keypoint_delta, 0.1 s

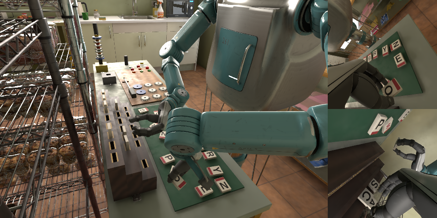R -82 365 476, -94 -5 -34, 33 4 -94, 36, tips 15 21 125, 21 72 125, 4 72 125. L 47 422 336, -37 93 2, -62 -23 -75, 28, tips 15 -23 125, 21 -65 126, 4 -66 125. Base. Camera 501, 1 53 85, 100 -3 0

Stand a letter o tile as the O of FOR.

R508487502497511509498520501t501499500i500501500m500502500 L505498508488492515467488493t501493499i500506499m500500500 B500500500
